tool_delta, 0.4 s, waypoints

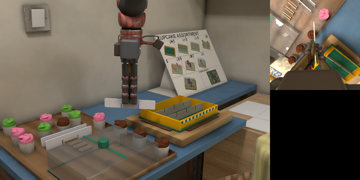R -17 269 849, -3 100 0, 9 0 100, 2. Camera 393, 0 28 96, 100 0 0

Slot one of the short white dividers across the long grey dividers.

R428542499497502550498
